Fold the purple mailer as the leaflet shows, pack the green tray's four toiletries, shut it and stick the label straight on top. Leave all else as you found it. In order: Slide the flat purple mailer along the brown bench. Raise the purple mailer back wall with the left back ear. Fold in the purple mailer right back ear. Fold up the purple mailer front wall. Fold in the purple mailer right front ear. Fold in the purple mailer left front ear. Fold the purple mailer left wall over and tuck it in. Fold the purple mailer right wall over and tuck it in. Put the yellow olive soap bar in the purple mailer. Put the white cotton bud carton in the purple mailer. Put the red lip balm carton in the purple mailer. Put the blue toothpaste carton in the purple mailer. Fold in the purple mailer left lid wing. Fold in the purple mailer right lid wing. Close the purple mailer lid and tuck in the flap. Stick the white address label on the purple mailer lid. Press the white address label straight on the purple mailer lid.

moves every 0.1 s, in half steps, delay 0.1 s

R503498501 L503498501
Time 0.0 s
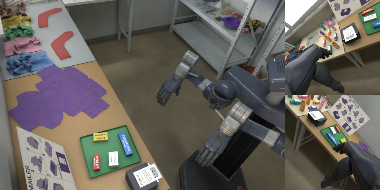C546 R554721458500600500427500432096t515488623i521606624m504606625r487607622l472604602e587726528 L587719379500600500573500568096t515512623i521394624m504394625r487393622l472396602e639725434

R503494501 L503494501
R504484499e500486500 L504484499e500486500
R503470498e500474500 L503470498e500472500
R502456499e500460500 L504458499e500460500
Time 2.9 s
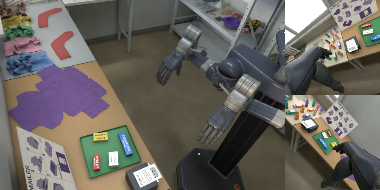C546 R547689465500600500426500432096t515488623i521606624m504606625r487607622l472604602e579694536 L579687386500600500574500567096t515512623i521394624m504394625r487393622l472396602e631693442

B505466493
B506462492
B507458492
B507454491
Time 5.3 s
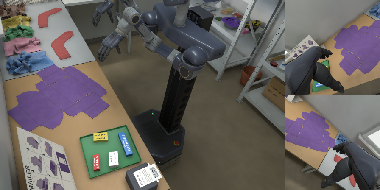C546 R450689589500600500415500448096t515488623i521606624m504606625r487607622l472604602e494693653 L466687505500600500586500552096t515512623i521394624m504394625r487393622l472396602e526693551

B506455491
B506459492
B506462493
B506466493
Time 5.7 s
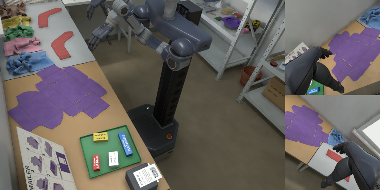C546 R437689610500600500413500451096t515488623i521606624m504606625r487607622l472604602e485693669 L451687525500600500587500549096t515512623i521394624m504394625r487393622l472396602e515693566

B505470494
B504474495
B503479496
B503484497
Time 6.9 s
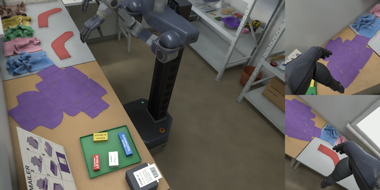C546 R429689624500600500412500452096t515488623i521606624m504606625r487607622l472604602e478693683 L441687539500600500588500548096t515512623i521394624m504394625r487393622l472396602e505693579

Lm500501500
Li498500500m500515500r500508501l500501501
Li496500500m500547485r500538496l502520507
Li495500500m501555465r502563471l505552498
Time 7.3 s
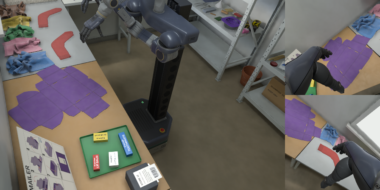C546 R429689624500600500412500452096t515488623i521606624m504606625r487607622l472604602e478693683 L441687539500600500588500548092t515512623i519394624m504415623r487408623l472401605e505693579

Lm502541453r502553450l507562471
Li498500500m502517465r502525452l505540452
Lr501504474l502513464
Ll500500483
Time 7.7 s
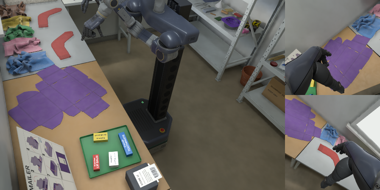C546 R429689624500600500412500452096t515488623i521606624m504606625r487607622l472604602e478693683 L441687539500600500588500548071t515512623i515395624m506456576r490460569l479462565e505693579

Lr500500498
Rm500499500 Lr500500498l500499497
Ri498500500m500485500r500492501l500499501
Ri496500500m500453485r500462496l502480507
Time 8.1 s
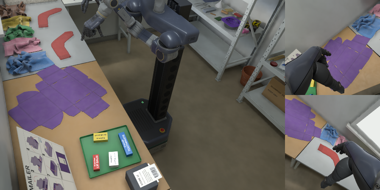C546 R429689624500600500412500452096t515488623i521606624m504605625r487606622l472604602e478693683 L441687539500600500588500548072t515512623i515394624m506457575r490460566l478461560e505693579

Ri495500500m501445465r502437471l505448498
Rm502459453r502448450l507438471
Ri498500500m502483465r502475452l505460452
Rr501496474l502487464
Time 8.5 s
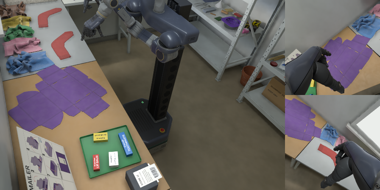C546 R429689624500600500412500452072t515488623i516604624m505546584r489541583l478542588e478693683 L441687539500600500588500548072t515512623i515394624m506457575r490460566l478461560e505693579

Rl500500483
hold
R494506487500496500500t500503501i500497501m500500499r500500498l500501497 L505506485500504500500t500497501i500503501m500500499e505494504
R478518467500488500500t500508502i500492502m500500498r500500497l501501498 L504520462500514500500t500491502i500508502m500500498r500500499l501500499e505486504
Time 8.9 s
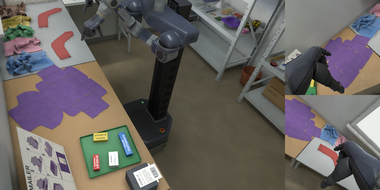C546 R428689623500600500413500452071t515488623i515605624m506543575r490540567l478538561e477694683 L441687538500600500589500547071t515512623i515395624m506457575r490460566l478461560e505692580

R467528450500482500500t500503501i500497501m500500499r500500499 L504534440500520500500t500497501i500503501m500500499r500499500l501500500e496496498
R459532441501480502500t500499499i500502499 L503542428500524500500t500502499i500498499e481502486
R455536434501478502500t500496499m500500501 L503546421500528500500t500504499m500500501r500500501e470500476
R449540429500476500500 L506550415501530502500
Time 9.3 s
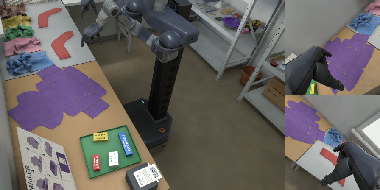C546 R419696611501600501421501439068t515491624i515603624m506543574r490540566l479539559e466696678 L441696524501600500595499530068t515510624i515397624m506457574r490459566l479461560e502691577

R445544424498472501500 L506552410499532503500
R444546422498472501500 L506552407498532501500
R444546422499472503500e444518455 L506554407500532500500
R444546422499472503500e448514453 L505554409500532500500
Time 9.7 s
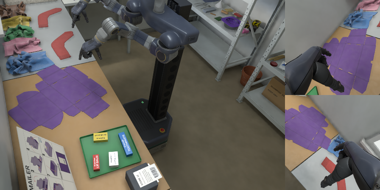C546 R406707594501600500435501424069t515489623i515604624m506543574r490540566l479539559e453701669 L442708504500600500600500506069t515510624i515396624m506457574r490460566l479461560e490691565

R444546422499472503500e446514447 L506552410498534501500
R444546422498472501500e447516441 L507552409498534501500
R442546423498472501500e450514437 L506554407500532500500
R442544423499472503500 L505554409500532500500e463492403
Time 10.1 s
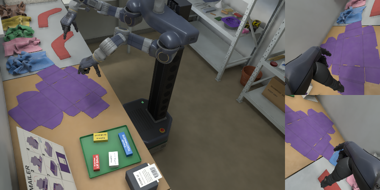C546 R393717577501600500453500412069t515489623i515604624m506543574r490540566l479539559e441704656 L442720484500600500598500481069t515510624i515396624m506457574r490460566l479461560e479691546

R444546422499472503500 L505552413500532500500e470484407
R444544422498472501500 L505544420498528501500e479492406
R447542427500474500500 L506540429498524501500
R453538435501478502500 L506536436498522501500
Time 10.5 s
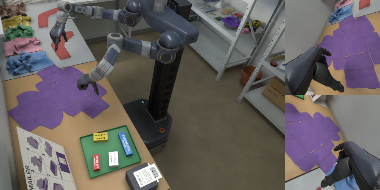C546 R382726562501600500471500404069t515489623i515604624m506543574r490540566l479539559e432705640 L443730468501600500593500463069t515510624i515396624m506457574r490460566l479461560e474690526

R457532442499480503500 L505528453501518502500
R462528446498482501500
R475520461498486501500 L503500498
R490508485
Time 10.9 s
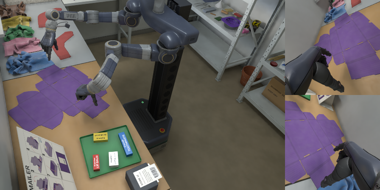C546 R372734549501600500486500401069t515489623i515604624m506543574r490540566l479539559e427704625 L443734460500600501588500453069t515510624i515396624m506457574r490460566l479461560e474692518

hold
L503498501
hold
hold
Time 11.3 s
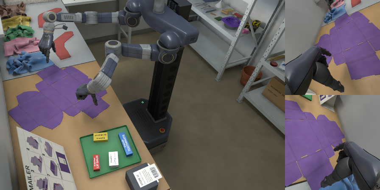C546 R372734548500600500487500401069t515489623i515604624m506543574r490540566l479539559e427704625 L443734460500600500589500454069t515510624i515396624m506457574r490460566l479461560e474692518

hold
R504498499 L503498498
hold
hold
hold
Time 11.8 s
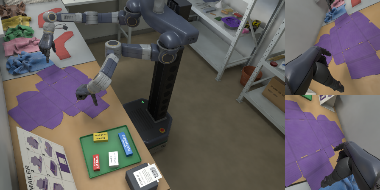C546 R372734548500600500487500401069t515489623i515604624m506543574r490540566l479539559e427704625 L443734460500600500589500454069t515510624i515396624m506457574r490460566l479461560e474692518

hold
Le501516494
Le503542491
Le507560488
R503498498 Le510564482
